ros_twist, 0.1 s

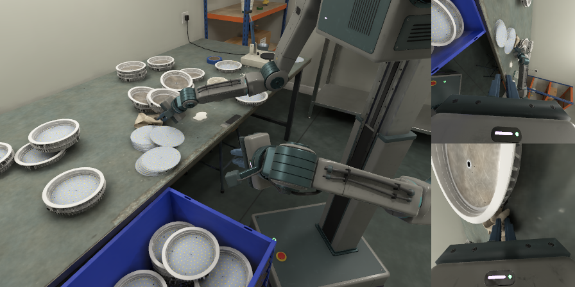R 662 -433 775, 62 -41 -67, -56 36 -75, 7. L 463 172 1002, 24 -83 -51, 10 -50 86, 12. Camera 607 657 1412, -15 -79 -59, -98 19 -1

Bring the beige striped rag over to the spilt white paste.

right_twist: {linear: {x: -0.075, y: 0.028, z: 0.011}, angular: {x: -0.01, y: -0.05, z: 0.00}}
right_gripper: {position: 0.007}
left_twist: {linear: {x: 0.000, y: 0.000, z: 0.000}, angular: {x: 0.00, y: 0.00, z: 0.00}}
left_gripper: {position: 0.012}
